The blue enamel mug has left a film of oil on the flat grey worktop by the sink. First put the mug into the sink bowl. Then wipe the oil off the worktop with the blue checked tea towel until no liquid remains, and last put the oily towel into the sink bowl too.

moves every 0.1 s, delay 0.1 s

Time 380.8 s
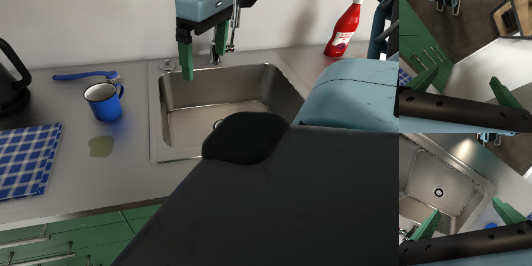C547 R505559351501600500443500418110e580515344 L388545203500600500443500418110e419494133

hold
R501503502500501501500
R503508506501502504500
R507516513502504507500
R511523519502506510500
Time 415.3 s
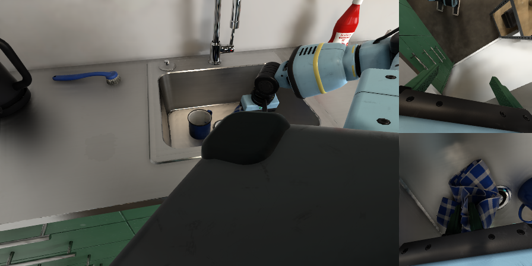C547 R548640392496598521402500481023e600545338 L387545204500600500443500418110e419494134

R500500500500500500540
R500500500500500500540
R500500500500500500540
R500499500500500500537
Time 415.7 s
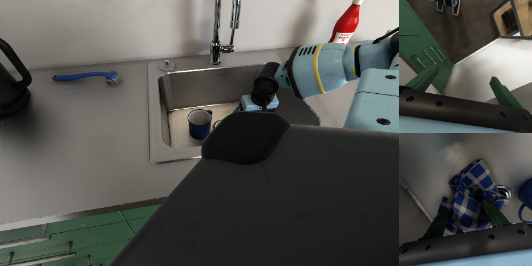C547 R548640392496598521402500481080e600545338 L387545204500600500443500418110e419494134

hold
R500500500
hold
R500499500
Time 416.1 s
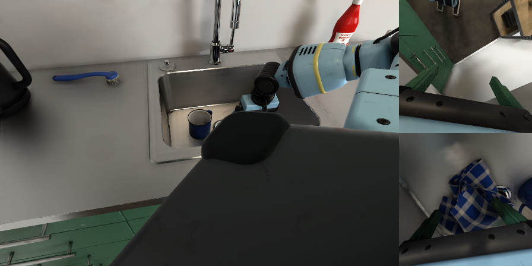C547 R548640392496598521402500481110e600545338 L387545204500600500443500418110e419494134

R500493500
R500484499
R500474499
R500467499
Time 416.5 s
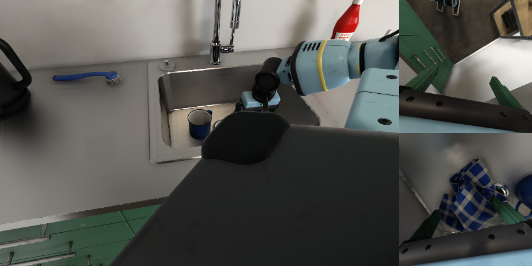C547 R548635392496598521402500481110e602545337 L387545204500600500443500418110e419494134

R500461496
R501458493e513499486
R503457489e514500484
R504456486e515499483
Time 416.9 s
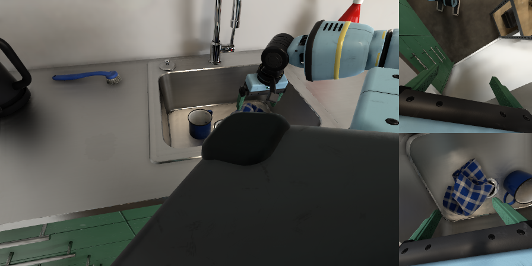C547 R549617390496598521402500481110e608542331 L388545203500600500443500418110e419494133

R503455484499500501500
R503458484
R503464485
R502469488
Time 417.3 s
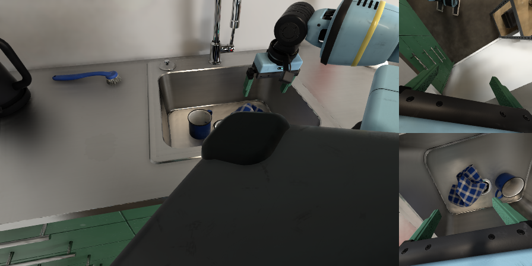C547 R550598383495598521402499481110e613541324 L388545204500600500443500418110e419494134

R502477492
R501486495e501502498
R500494497e501504499
R500498499
